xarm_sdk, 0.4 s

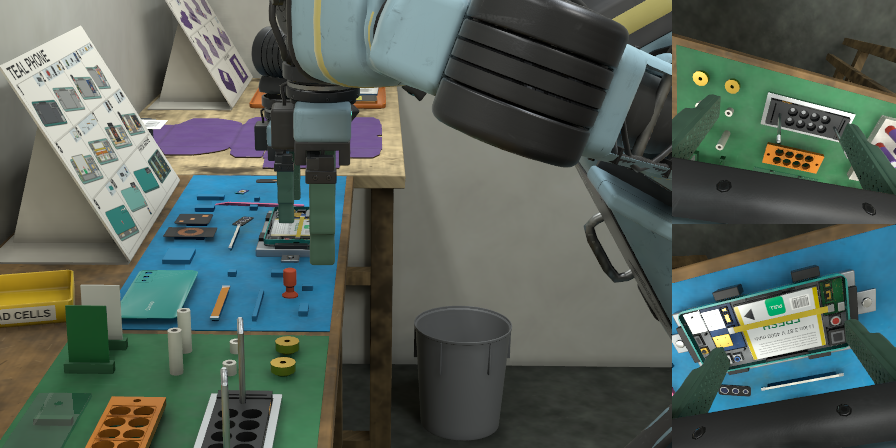R 470 -289 56, -1 0 -100, 0 100 0, 106. L 395 238 182, 1 -1 -100, -4 100 -1, 110. Base. Camera 346 1180 477, 4 -95 -29, -100 -4 0
right.set_servo_cartesian([469.7, -288.6, 55.9, -179.9, -0.5, 179.8])
right.set_gripper_position(816)
left.set_servo_cartesian([395.5, 238.2, 182.1, -179.7, 0.4, -177.8])
left.set_gripper_position(850)
base.move(0.0, 0.0, 0.0)

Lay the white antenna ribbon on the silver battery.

right.set_servo_cartesian([543.9, -287.1, 43.9, -179.9, -0.4, 180.3])
right.set_gripper_position(850)
left.set_servo_cartesian([395.7, 238.4, 181.9, -179.7, 0.4, -177.8])
base.move(-0.1, -0.1, 0.0)
